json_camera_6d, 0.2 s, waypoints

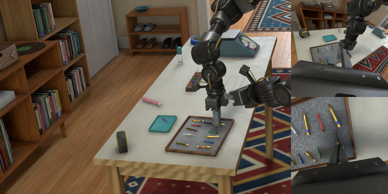R 277 96 1868, 12 91 40, 43 -41 81, 6. L 286 -6 1638, -46 5 89, 84 -31 45, 14. Camera 878, -12 -91 -40
{"right": {"position": [0.277, 0.096, 1.868], "rotation": [-0.896, -0.072, 0.439, 0.428, -0.411, 0.805], "gripper": 0.006}, "left": {"position": [0.286, -0.006, 1.638], "rotation": [-0.299, -0.949, -0.103, 0.837, -0.313, 0.449], "gripper": 0.014}}

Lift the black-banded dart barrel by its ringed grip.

{"right": {"position": [0.276, 0.087, 1.864], "rotation": [-0.896, -0.074, 0.439, 0.428, -0.410, 0.806], "gripper": 0.000}, "left": {"position": [0.286, -0.006, 1.638], "rotation": [-0.299, -0.949, -0.103, 0.837, -0.313, 0.449], "gripper": 0.014}}
